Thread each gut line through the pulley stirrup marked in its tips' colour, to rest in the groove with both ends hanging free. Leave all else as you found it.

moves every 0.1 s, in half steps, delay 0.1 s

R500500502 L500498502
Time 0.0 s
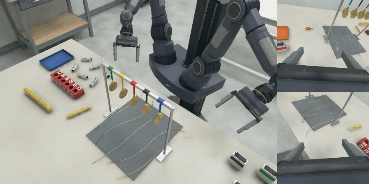C546 R484667468501564423406475477110e519588569 L583657366421552468454484587110e600586445

R500496502 L500494502
R500486502e500486500 L500484502e500486500
R502470502e500470500 L500472502e500470498
R502458502e500458500 L500458502e500458498
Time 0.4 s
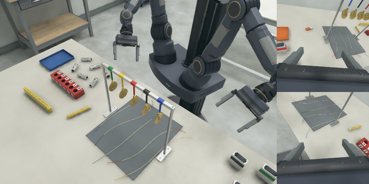C546 R484665468501564423406475477110e519587570 L583654366421552468454484587110e600585445

R500448502e503456504 L500450502e500456502
R500446502e503458504 L502446502e499456504
R500448500e503458504 L500448502e499458504
R500456500e500458500 L500454500e500458500
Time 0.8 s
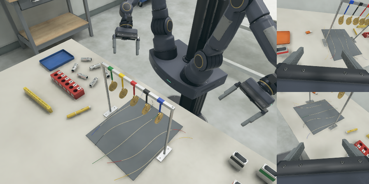C546 R484654468501564424406475477110e520578570 L583644366421552468454484587110e600576446

R500458502e500458498 L500458500e502458500
R500460502e500458500 L502460502e500458498
R500458502e500458500 L500458502e500458500
R500458502e500458500 L500456502e500458500
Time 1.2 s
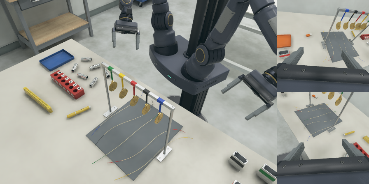C546 R484645468501564424406475477110e520569570 L583635366421552468454484587110e600567446

R502456502e500458500 L500456502e500458500
R500456502e500458500 L500456502e500458500
R500458502e500458498 L500458502e500458500
R500462502e497458496 L500462502e502458498
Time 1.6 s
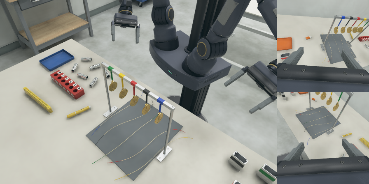C546 R484636468501564424406475477110e520561570 L583626366421552468454484587110e600558446

R502474502e493460493 L500474502e503462493
R500486502e495474495 L500486502e501476494
hold
hold
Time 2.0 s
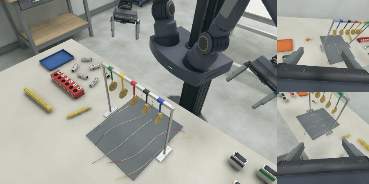C546 R484632468501564424406475477110e519553569 L583622366421552468454484587110e600550445

hold
hold
R500470502500500500460
R500440502500500500460
R500426502500500500460
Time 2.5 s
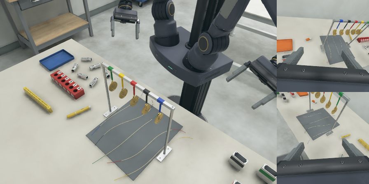C546 R484630468501564424406475477110e520553570 L583622366421552468454484587110e600551445

R502432502500500500460
R500458502500500500460
R500484502500500500463
hold
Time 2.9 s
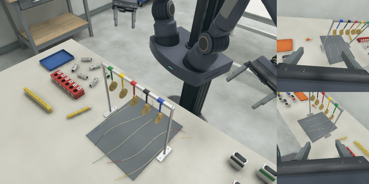C546 R484617469501565424406475477064e523554576 L583622366421552468454484587110e600551445

hold
hold
hold
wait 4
B504501505
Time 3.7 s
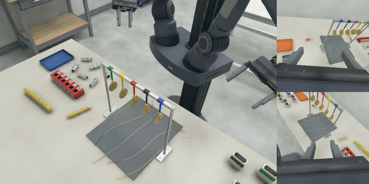C546 R484617468501565424406475477042e523554576 L583622366421552468454484587110e600551445

B514504518
B527507535
B540511551
B548514562
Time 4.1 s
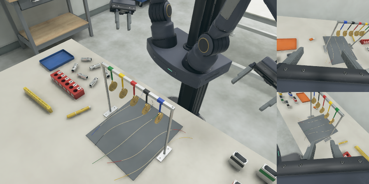C546 R482617457506564424408475471042e517554569 L588621362423552462448484584110e600551442

R497500496 B549515565
B545513559
B536511548
B523507530
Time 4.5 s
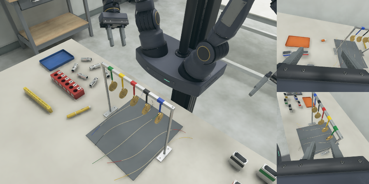C546 R480617425520565426414475455042e494554542 L601622349431552450434484574110e598551432

hold
hold
hold
hold
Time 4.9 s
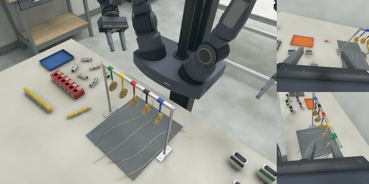C546 R481617420522565427416475452042e489554534 L604622349433552447432484571110e599551429

hold
hold
hold
R504500501503496506478 L491496505491510491460
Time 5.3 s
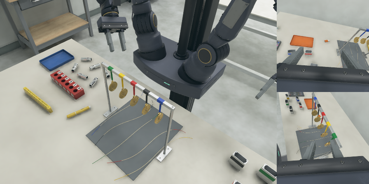C546 R480617419522565427416475452042e488554533 L604622348433552447432484571110e599551429

R506502499508492513500 L477492507481522481460
R510504497511486519500 L463488509469536468460
R514506496514482524500 L455486511460546461500
R514508496516480526500 L449484511455554458460
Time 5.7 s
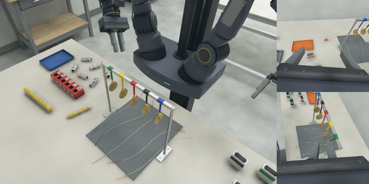C546 R482618419521571433422470444020e488554532 L598620349432555451446507584096e597550431

R514506496518480526500 L449484513454556460460
R514506496518478524500 L451484513454556462468
R516506496518478524500 L451484513456556464500
R515508494518476524500 L449482511455558466500
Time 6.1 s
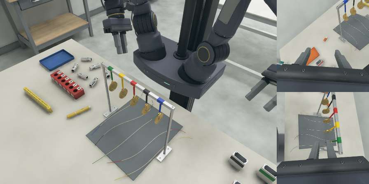C546 R485619417516582445439465429020e486553526 L588617351431561460490547588066e595549437

R515508494517476522500 L449484511455558468500
R518512495519474519500 L449484511455560470500
R520514495517474520500 L449484513454560472500e500500512
R519518493517474520500 L451484513454562474500
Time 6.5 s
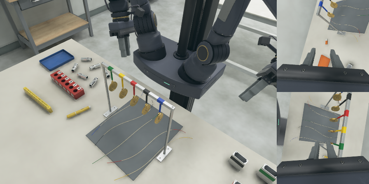C546 R488621416511591459458467415020e485552518 L577614353431566469538569562042e595549442

R519522493517472518500 L451484513454562474500
R523530493516470516500 L449484513454564478500
R525534490514470514500 L449484513455564480500
R527538490514470514500 L449484513453566483500
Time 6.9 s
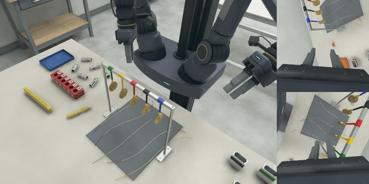C546 R493627414506596472481473406020e485551508 L566611356431569478568572513042e597549443

R527542492514470512500 L449484513453566483500
R529544492512472510500 L449484513453566485500
R527544492509472509500 L449482513454566489500
R525544490507474509500 L449484513454566490500
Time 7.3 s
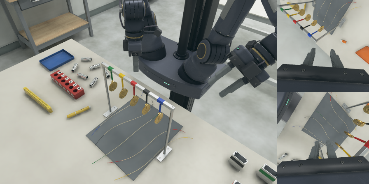C546 R498636411503598482504482402020e485552497 L555608358431572488568558456042e600550442

R525544490507478507500 L451484513454566492500
R525544492507478505500 L449484513455566494500
R525546492507478505500 L447484514455568496500
R525546492505478503500 L443486512455568496500
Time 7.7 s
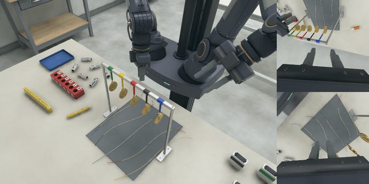C546 R504646409500599488521488403020e487554487 L545605360432573497538533414042e603551437

R523544493503480504500 L437486511455568496500
R523544495503480504500 L423490509457566494500
R523546493505480503500 L410494507456566490500
R523546493504482501500 L397500503460562486500
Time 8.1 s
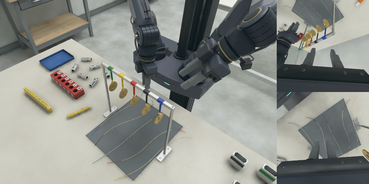C546 R509656407499600491536492407020e488557478 L530603361436577507491501400042e605552428

R523544493502482502500 L391502500463558483500
R521544493503480504500 L389506500467556481500e451536384
R521546493503480504500 L391508504469558480500e429542387
R521546493504482501500 L395518513473564482500e407544404
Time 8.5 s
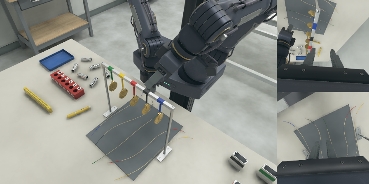C546 R513666405498600493549495413020e490561469 L507604360452587511448481417042e598558406

R521546493504482501500 L397532527473568482500e390542425
R519546493502484502500 L409548542477570481500
R519546491502484502500 L421558552481574481500
R515548492502486502500 L430564559485574482500
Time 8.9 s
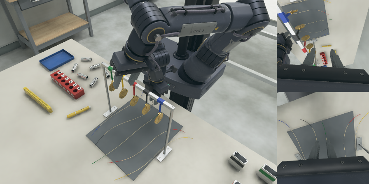C546 R518676403497600496560498420020e493566460 L486612366471595515412480457042e577567389

R511548492502488502500 L434566562488572484500
R501540494 L447556554492560487500
R497530496500498500500 L462542542497546490500
R498520498 L474528528499530494500
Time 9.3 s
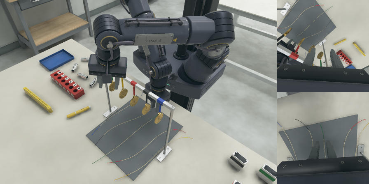C546 R519685401497600497565500424020e495571452 L474625377491598517401490504042e557575385

R498512498 L483518519499520496500
R498504500 L493506509
hold
L502498502500500500500
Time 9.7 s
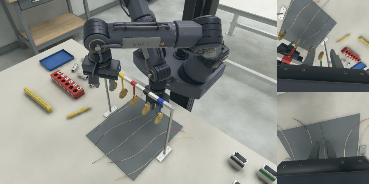C546 R519688400497600497565500424020e495573451 L470628380495598518402492517042e549579386

hold
L500500502
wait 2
L501498504
L501496506
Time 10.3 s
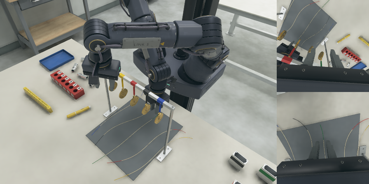C546 R519688400497600497565500424020e495573451 L470628380495598518402492517042e549579385

hold
hold
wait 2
Le497492508
Le495482521
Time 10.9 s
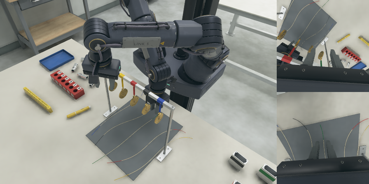C546 R519688400497600497565500424020e495573451 L470628380495598518402492517042e549579386

Le494478527
Le492480527
Le490482530
Le490482530
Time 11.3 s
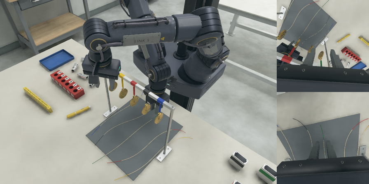C546 R519688400497600497565500424020e495573451 L470628380496598518402492517042e549574391

Le488484530
Le488486528
hold
hold
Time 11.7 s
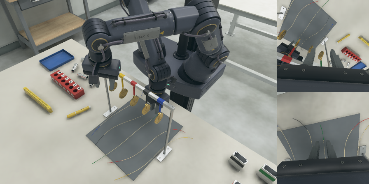C546 R519688400497600497565500424020e495573451 L470628380495598518402492517042e547571397

hold
R500508502500498500494
R500520500
R498532498
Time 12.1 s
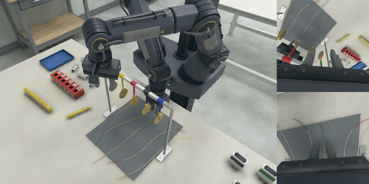C546 R519689400497600497566500425020e495574450 L470628380495598518402492517042e546570398

R497540496
R498536498498498500500
R498528500
R500516500
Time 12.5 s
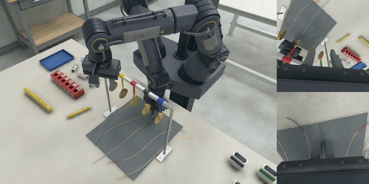C546 R518697399497600497567500425014e496578446 L470628380495598518402492517042e546570397

R500510500
R500504500
hold
R500500502
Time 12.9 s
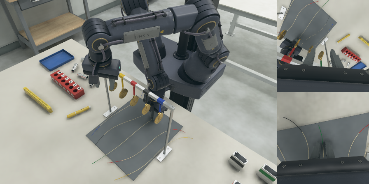C546 R518699399497600497567500425014e497579445 L470628380495598518402492517042e546570397

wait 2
R501504504
R501508504
R500510502
R500510502
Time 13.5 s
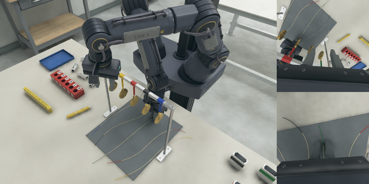C546 R518700399497600497567500425014e497580444 L470628380495598518402492517042e546570397

R500510502
R500498502
hold
hold
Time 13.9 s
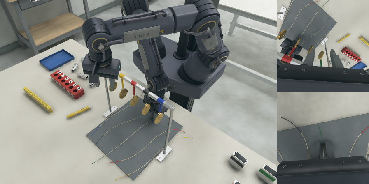C546 R518701399497600497567500425014e497580444 L470628380495598518402492517042e546570397

hold
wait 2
R500500502500500500486
R500502502
hold
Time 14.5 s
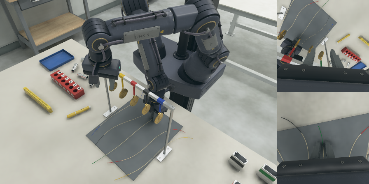C546 R518701399497600497567500425014e497580444 L470628380495598518402492517042e546570397

hold
hold
hold
hold
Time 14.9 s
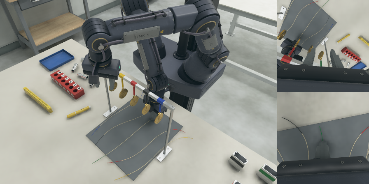C546 R518701399497600497567500425000e497580444 L470628380495598518402492517042e546570397

hold
R505478505500492500500 L502512514
R505454509500480500500 L506524525
R498434514498456500500 L513522536
R487430520496434503500 L522512537
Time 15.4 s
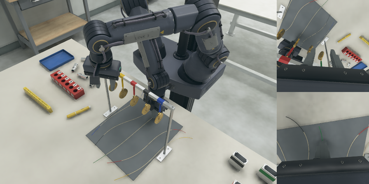C546 R519696400497600497571500430000e496578446 L471631382496598518402492517042e547569398

R479434523492422503500 L520506529
R475444522492418503500 L515502520
R473454520493420505500 L508498511
R471456520491420507500
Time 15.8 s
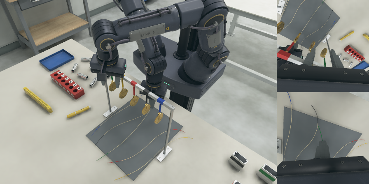C546 R515683404498600491597499475000e486570457 L474633388495598518402492517042e552566399

R473456522489420510500
R473456522489420510500e448488556
R473458522492422511500
R473458522490422514500
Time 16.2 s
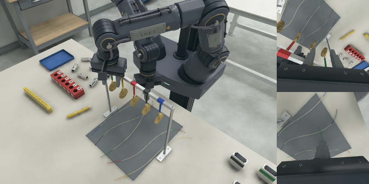C546 R509674408500598483594506533000e476566469 L475633388495598518402492517042e552566400

R473456522490420516500
R473456522488420516500
R473458520488422518500
R473458520489422520500
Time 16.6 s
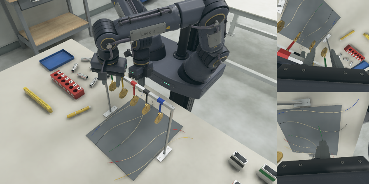C546 R502665412502597475560519578000e468564482 L475633388495598518402492517042e552566400

R473456520487420522500
R473458522487422522500
R473458520487424524500e479502564
R472460516488424526500
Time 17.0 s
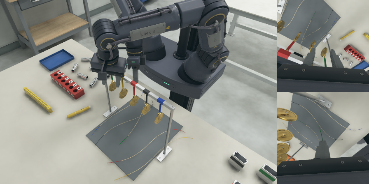C546 R496656416503595468505532595000e463562496 L475633388495598518402492517042e552566400

R469462511486424528500
R470466504486428526500
R471476494487438524500
R476490485489454520500
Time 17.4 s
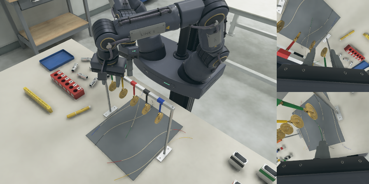C546 R490648418505592460450537578000e460563508 L475633388495598518402492517042e552566400

R481496483492470515500
R488498488495482509500
R495498495497490505500
hold
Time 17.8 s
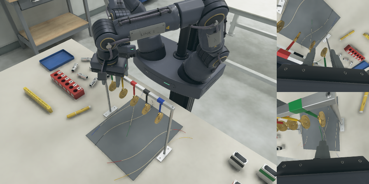C546 R485646415506590456428534561000e457566509 L474633388496598518402492517042e552566399

hold
hold
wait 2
R504500499 L502500500
hold
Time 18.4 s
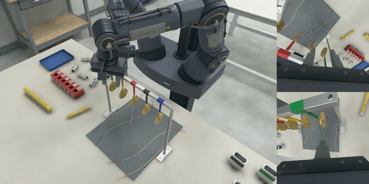C546 R485646415506590456427534560000e456566509 L475633388496598518402492517042e552566400

hold
R502498502
L502498502
hold
R500504502
R496508503
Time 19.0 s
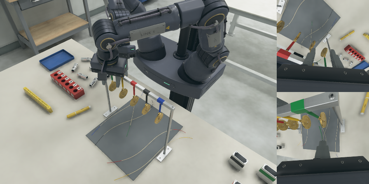C546 R485647415506589456427534560000e456566509 L475633388496598518402492517042e552566399

R496508501
hold
hold
R502498502
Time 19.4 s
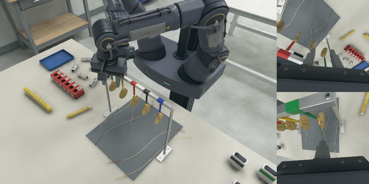C546 R484648415506590456427534560000e456566509 L475633388496598518402492517042e552566399

L502500502502502500482
R500498500 L501502506504506499500
R495498495 L497508510508510497500
R493500491 L492514515514518496500
R490500489 L488520518520524495500
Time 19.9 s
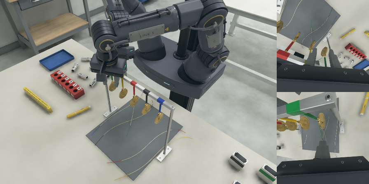C546 R484648414506589456427534560000e455567508 L474634389497598521402493521027e551567399

R490496487 L489522520521526495500
R490492485 L489522522522524497500
R490490485 L489522524524524497500
R490488485 L491522523522524499500
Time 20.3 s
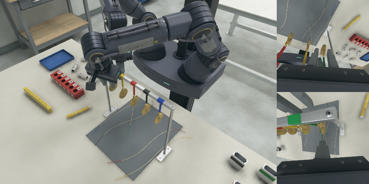C546 R482647411506590456427534560000e454568507 L471638393505594535407492536024e543574394

R490488485 L497522521514520502500
R490488485 L503520518508514503500
R492490487502500502500 L504514514504508501500
R493492491 L503508510502504502500
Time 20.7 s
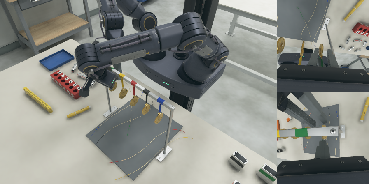C546 R479645408506590456427534560000e452569505 L470643397511589544414487548024e539580392

R497496494500500500500 L503504506500502502500
hold
R502498502
hold
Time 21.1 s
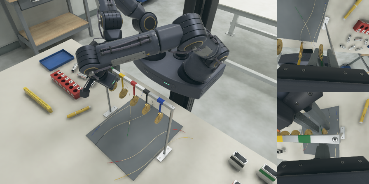C546 R478644406505590456427533560000e452570504 L470645398511589545415485550024e539580391

L502498500
L502498500500500500476
hold
hold
hold
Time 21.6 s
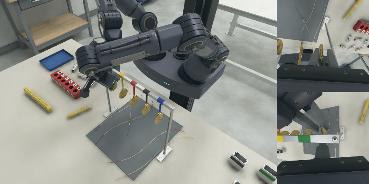C546 R478644406505590456427533560000e452570504 L470644398511589545415485550016e539581391

hold
hold
R502498502500500500520
hold
hold
